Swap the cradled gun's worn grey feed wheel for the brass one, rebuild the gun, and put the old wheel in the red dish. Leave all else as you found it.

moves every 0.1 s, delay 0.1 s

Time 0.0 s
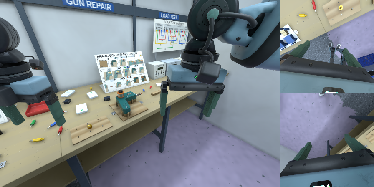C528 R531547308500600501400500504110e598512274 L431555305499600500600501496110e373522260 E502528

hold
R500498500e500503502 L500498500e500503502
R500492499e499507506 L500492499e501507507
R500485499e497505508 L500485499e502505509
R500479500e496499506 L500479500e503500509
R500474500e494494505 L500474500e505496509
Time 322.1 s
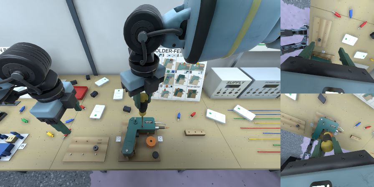C545 R503568306500600501593500537031e578506289 L442584299499600500500500600080e372536268 E500545

R500502499499556499500e494484492
R500502499499557500500
R500502499500557500500
R500502499500556500500
R500502499500554500500e493483490
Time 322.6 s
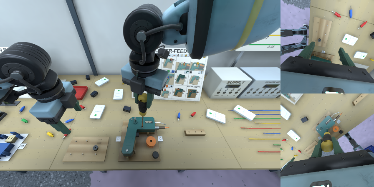C545 R503568306500600501576501435031e575497284 L442584299499600500500500600080e372535268 E500545

R499500499500544500500
R499499499500531500500
R499495500500510500500
R500492500500488501500
R500491500499468501500e509516510
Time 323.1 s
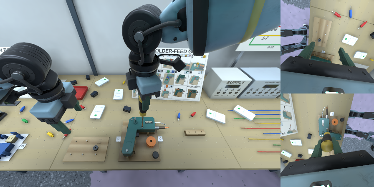C545 R503567305500600501533501406031e574493282 L442584299499600500500500600080e372536268 E500545

R500493500500454500500e509522514
R500496501500447500500e506520512
R500498501500444500500e504516509
R500499500500444500500
R500499500500444500500
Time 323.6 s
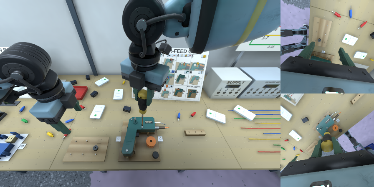C545 R503564306500600500595500469031e578503288 L442584299499600500500500600080e372535268 E500545

R500500500500443500500
R499501500500443500500
R499501500500444500500e499510505
R499500500500444500500
R500499500500446500500e501507503
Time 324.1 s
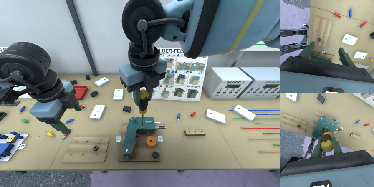C545 R503564306500600501572499570031e578511291 L442584299499600500500500600080e372535268 E500545

R500500500500448500500
R500500500500447500500e501508503
R500501499500445500500
R500500499500444500500
R500500499500443500500
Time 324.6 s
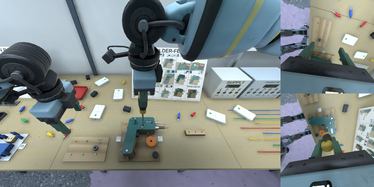C545 R503564306500600502477498597031e579517293 L442584299499600500500500600080e372535268 E500545

R500500500500443500500e500512504
R500500500500444500500
R500500499499444500500
R500500499500443500500e499507502
R500500500500445500500
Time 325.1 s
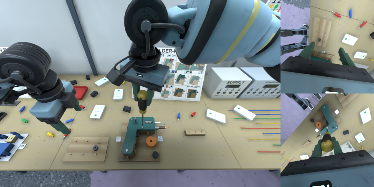C545 R503564305499600501403499526031e579523295 L442584299499600500500500600080e372536268 E500545

R501499500500448500500
R500499500500460500500
R500500500500473499500
R500500500500486500500
R500500500500495500500
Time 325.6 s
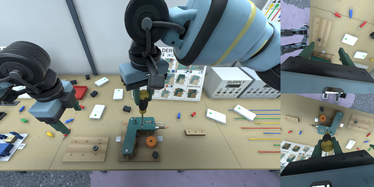C545 R503563305500600501412500453031e578526296 L442583299499600500500500600080e372535268 E500545

hold
hold
hold
R500502500
R501505500
R501508500
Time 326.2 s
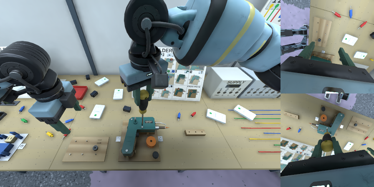C545 R503564305500600501413500451031e578526296 L442583299499600500500500600080e372535268 E500545

R500509501500502500500
R500507501500508500500
R500505500500517500500
R500503500501531500500e503493498
R500502500501544500500
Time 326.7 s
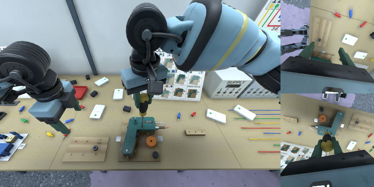C545 R503567306499600501405499469031e579527296 L442583299499600500500500600080e372535268 E500545

R500502501500552500500
R500502501500555499500
R500502501500557499500
R500502500501557499500e499488497
R501502500501555499500
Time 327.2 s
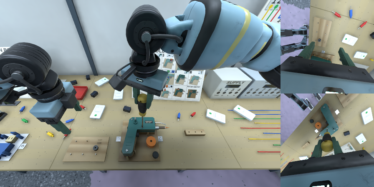C545 R503568306499600501424498564031e579522295 L442584299499600500500500600080e372536268 E500545

R501502501500552499500
R501502501500540499500
R501502501500526499500
R501502500500514499500
hold
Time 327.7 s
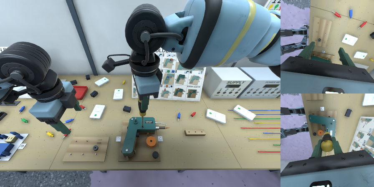C545 R503568306499600502485498599031e579519294 L442584299499600500500500600080e372535268 E500545

hold
hold
R501502500500504499500e499496499
R501502500500508499500
R501502500500513499500
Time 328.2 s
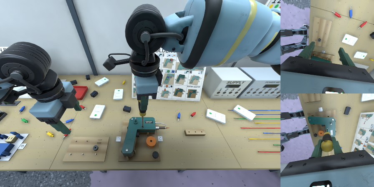C545 R503568306499600502492498600031e579518294 L442584299499600500500500600080e372536268 E500545

R501502500500517499500
R501502500500515499500
R501502500500510499500
R500502500500506499500
hold
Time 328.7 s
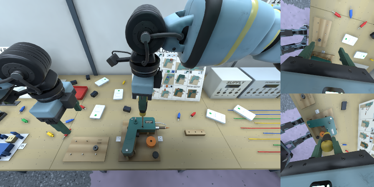C545 R503568306499600502512498599031e579517294 L442584299499600500500500600080e372536268 E500545

hold
hold
R501502500499499499500
R501501500499498499500
R501499500500496499500
R501497500500495499500
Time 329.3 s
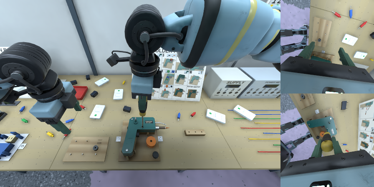C545 R503568306499600502511498599031e579518294 L442584299499600500500500600080e372536268 E500545

R500492500
R500486500500499499500 L501500500500501500494
R500481500 L508500499500505500500
R503477499500501500500 L519500499500510500494
R514480499500507499500 L535500498500518500500
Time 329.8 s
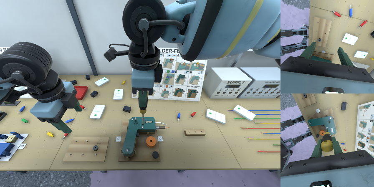C545 R503561306500600502507498600031e579514292 L444584299499600500506500600068e375535271 E500545

R527485499500515499500e521488490 L548501497500525500494
R541492497500523498500e534490486 L556501496500529500500
R551498496500529497500e543495483 L558500495500531500495
R556502496500532497500e545498480 L559500495500531500500
R556502496500532496500 L558501496500531500500
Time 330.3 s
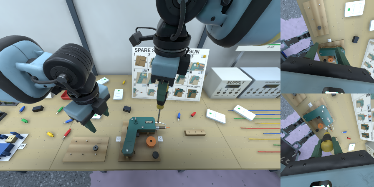C545 R523556304504600501545497589031e598510284 L472584296499600500554501584057e399534290 E500545

R556501495501532496500 L556503496500531500500
R556501496501532496500 L554507496499531499500e552501517
R556501496502532496500 L548519496499531499500
R557501496502532496500 L540531497500531499500
R556502496502532495500e534508468 L532540498500530499500
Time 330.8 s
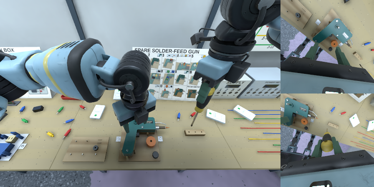C545 R555557302510599499589491546031e620513269 L501590294499600499592501539057e426538299 E500545

R556501496503532495500e530508467 L527543499500527500500
R556501495504532495500e528511467 L519534499501521500500
R556501496504532495500 L512521499501513499500
R556501496504532495500 L505511500500506499500
R556501496505532495500 L501504500
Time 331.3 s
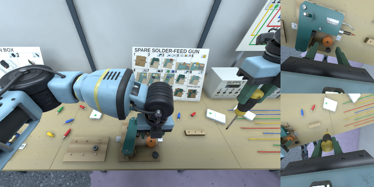C545 R586558299516599497597483485031e635521251 L512607293499600500600501500057e436547300 E500545

R556501496506532495500 L500500500500500500500
R557501496505531494500
R557503497505531494500e511512474
R555507497507531494500e509508473
R554511497507531494500e508512476
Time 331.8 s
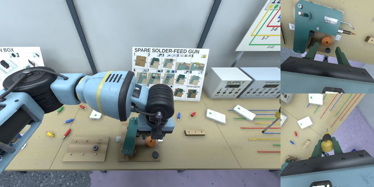C545 R617560296522597495569480430031e643529235 L513607293499600500600501499057e436547300 E500545

R553516497507531494500
R553520497508531494500
R553521497508531494500
R552520497508531494500
R552520497509530493500
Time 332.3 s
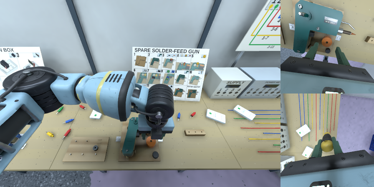C545 R646570294528596493515489402031e646540225 L512607293499600500600501499057e436547300 E500545

R551520497508526494500
R546519497507521495500
R533518499504513496500
R519516500502505498500
R507514502501501499500
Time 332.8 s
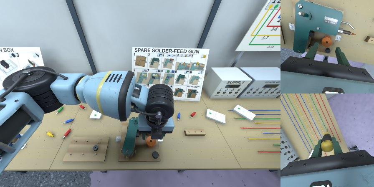C545 R669581292532594492475500403031e646544221 L512607293499600500600501500057e436547300 E500545

R498514502501500500500
R489513503501500502500
R482513505501500504500
R475518507501500508500
R471523507502500511500
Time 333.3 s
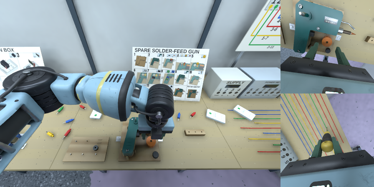C545 R664588295532595494475502403032e647544222 L513607293499600500600501500057e437547300 E500545

R471528507502500511500
R473532506502500511500
R475535505502500511500
R477536505502500511500
R481534505502500510500
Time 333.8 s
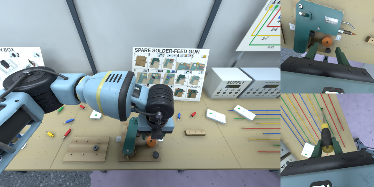C545 R649602298517599497475501403031e646544224 L513608293499600500600501500057e436547300 E500545

R485532504503499510500
R490526502503500508500
R493520501502500506500
R495519501501500506500
R496518501501500506500
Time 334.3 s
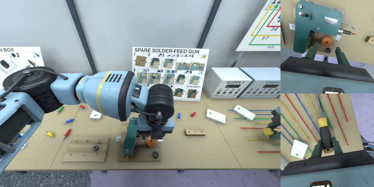C545 R643616300507600500475501403032e646545226 L513607293499600500600501499057e436547300 E500545

R497516500501500506500
R498514500501500505518
R499510500
R499506500
hold
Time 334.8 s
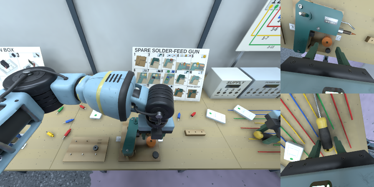C545 R642623300501600501475501403050e646545226 L512607293499600500600501500057e436547300 E500545

hold
hold
hold
R500498501
R500495501
R500487500
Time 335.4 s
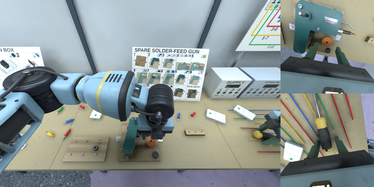C545 R642622300500600501475501403050e646545226 L513607293499600500600501500057e436547300 E500545

R499478499
R497470499
R493465500
R485461499
R477458498500500501500
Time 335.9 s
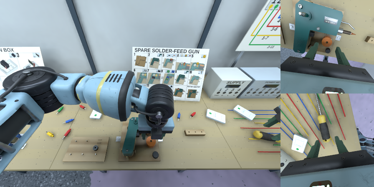C545 R638605300500600501475501403050e646545223 L512607293499600500600501500057e436547300 E500545

R470459496
R464464495
R456476495
R450485495
R448491494
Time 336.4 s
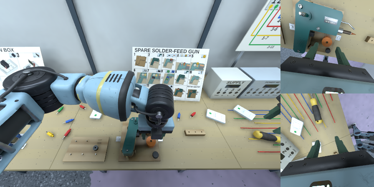C545 R617588297500600502475502403050e646542226 L513608293499600500600501500057e436547300 E500545

R451493494
R463496495
R476498497
R489499499
R497500500
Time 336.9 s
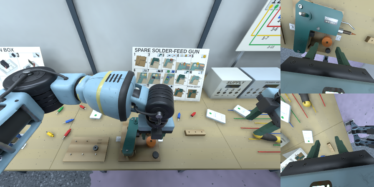C545 R599586295500600501475501403050e645539233 L513607293499600500600501500057e436547300 E500545

hold
hold
R500500500 L500504501
L499509501
L499516500
L499521500
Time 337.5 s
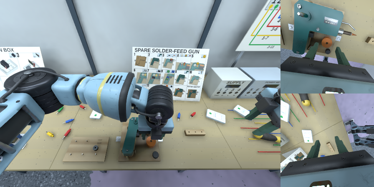C545 R599586295500600501475501403050e645539233 L512609293499600500600501500057e436548300 E500545

L499521500
L500518500
L500516501
L500514500
L500510500
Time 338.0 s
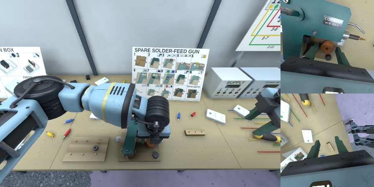C545 R599586295500600501475501403050e645539233 L512621293499600499600501500057e436555299 E500545

L500506500
L500503500
hold
hold
L500500500500500500496
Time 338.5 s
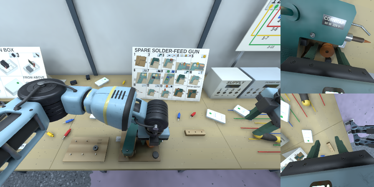C545 R599586295500600501475501403050e645539233 L512623293499600499600501499057e437556299 E500545

hold
L500500500500500500496
hold
L500500500500500500496
hold
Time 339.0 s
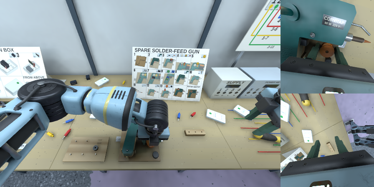C545 R599586295500600501475501403050e645539233 L512623293499600499600501499045e437556299 E500545

L500500500500500500496
hold
L500500500500500500496
hold
L499500500500500500496
L500500500500500500505
L500500500
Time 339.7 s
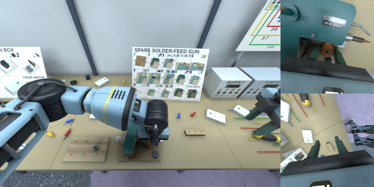C545 R599586295500600501475501403050e645539233 L512623293499600500600501499042e436556299 E500545

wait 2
L500495500
L500488500
L500478500
L500471500
L501468499
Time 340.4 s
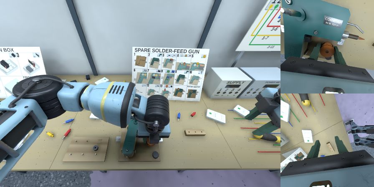C545 R599586295500600501475501403050e645539233 L512614293499600500600501500042e436551300 E500545

L501469500
L499471502
L495474505
L486479514
L477486524
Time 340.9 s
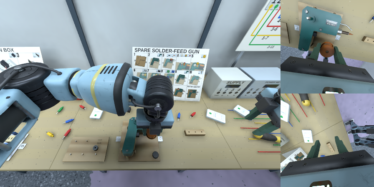C545 R599586295500600501475501403050e645539233 L509600296499600500600501499042e432543300 E500545

L470493532
L468498534e471496496
L475499526
L485499515
L494500507
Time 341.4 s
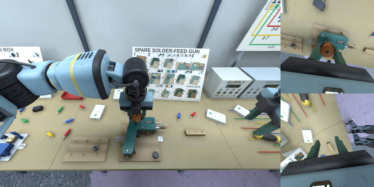C545 R599585295500600501475501403050e645539233 L496598311499600499600501499042e420541298 E500545

hold
L500500500
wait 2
L500500500
L500501501
L500503501
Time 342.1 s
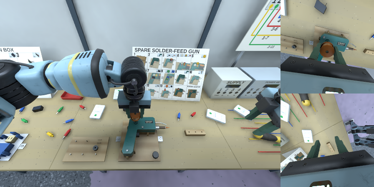C545 R599586295500600501475501403050e645539233 L495598312499600500600501500042e420542298 E500545

L500504501
L500505500
L500507500
L500511500
L500514500
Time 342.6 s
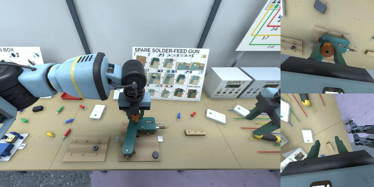C545 R599586295500600501475501403050e645539233 L495602312499600500600501500042e420544298 E500545

L500515500
L500514500
L500510500
L500506500500500500515
hold
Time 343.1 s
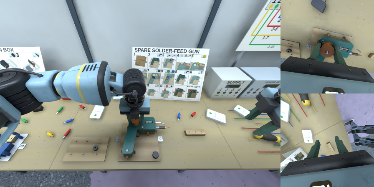C545 R599586295500600501475501403050e645539233 L495608312499600499600501500044e420547298 E500545

hold
hold
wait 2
L500495500
L500490500
L501483500
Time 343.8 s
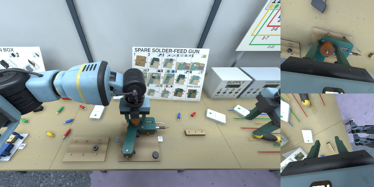C545 R599586295500600501475501403050e645539233 L495606312499600500600501500057e420546298 E500545

L501479500500500500496
L500480500
L501484499500497500500
L504489495500487500496
L507493490500476500500
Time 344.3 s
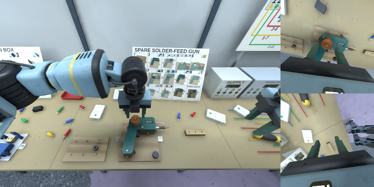C545 R599586295500600501475501403050e645539233 L496597311499600500600501508049e421541298 E500545

L510497484500464500496
L513499481500455500500e509494501
L514500480501452500496
L514500480501452500500
L513501480500452500497
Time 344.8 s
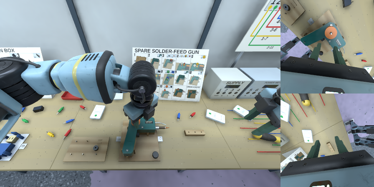C545 R599586295500600501475501403050e645539233 L503597301499600500563500578041e426540299 E500545

L513500480500452500500
L514500480500452500500
L514500480500451500500
L513503481500450500500
L512507483501450500500e514499501
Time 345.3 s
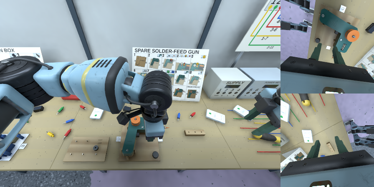C545 R599586295500600501475501403050e645539233 L510597290499600500474500597038e434540300 E500545

L510512485501450500500e512502501
L509517487500448500500e512507500
L508521489500448500500
L507522490501450500500
L506520491501456500500
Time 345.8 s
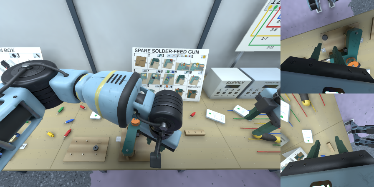C545 R599586295500600501475501403050e645539233 L515607283499600500406499534038e441544300 E500545

L504513493500468500500
L502508496500480500500
L501504499500491500500
hold
hold
